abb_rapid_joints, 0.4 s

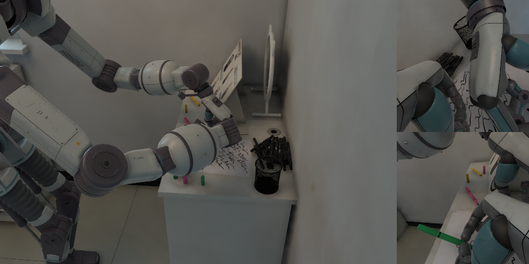R joints 65 23 -62 70 100 -78 -34, 609 20 28, -62 9 -78, 20 98 -4, 0, tips 24 45 133, 28 69 135, 9 56 80. L joints 45 22 -31 94 35 -69 -3, 730 78 45, -1 0 -100, -82 58 1, 0, tips 24 -48 134, 28 -65 136, 9 -54 86. Torso joints 512. Base. Camera 612 -1067 864, 3 82 -57, 100 -5 -2
T_ROB_R: MoveAbsJ [64.6,23.0,-61.7,69.6,100.5,-78.2,-34.1], vmax, fine, tool0;
T_ROB_R: g_MoveTo 0.0;
T_ROB_R: Set_thumb [24.2,44.9,132.8];
T_ROB_R: Set_index [27.6,69.4,135.2];
T_ROB_R: Set_middle [8.9,55.5,79.9];
T_ROB_L: MoveAbsJ [44.6,22.2,-31.5,94.2,35.2,-68.6,-3.4], vmax, fine, tool0;
T_ROB_L: g_MoveTo 0.0;
T_ROB_L: Set_thumb [24.0,-48.2,133.5];
T_ROB_L: Set_index [27.8,-64.9,135.6];
T_ROB_L: Set_middle [8.8,-54.3,85.9];
Set_torso [512.3];
Set_base [0.0,0.0,0.0];

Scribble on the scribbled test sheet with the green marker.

T_ROB_R: MoveAbsJ [64.5,23.1,-61.7,69.8,100.4,-78.2,-34.0], vmax, fine, tool0;
T_ROB_R: Set_thumb [24.8,48.4,131.3];
T_ROB_R: Set_index [28.2,66.3,133.7];
T_ROB_R: Set_middle [8.9,55.5,79.8];
T_ROB_L: MoveAbsJ [48.0,18.4,-33.8,83.4,36.5,-63.0,-9.6], vmax, fine, tool0;
T_ROB_L: g_MoveTo 0.4;
T_ROB_L: Set_thumb [24.3,-50.0,132.6];
T_ROB_L: Set_index [27.7,-63.9,134.6];
T_ROB_L: Set_middle [8.7,-54.2,85.9];
Set_base [-0.1,0.0,0.0];
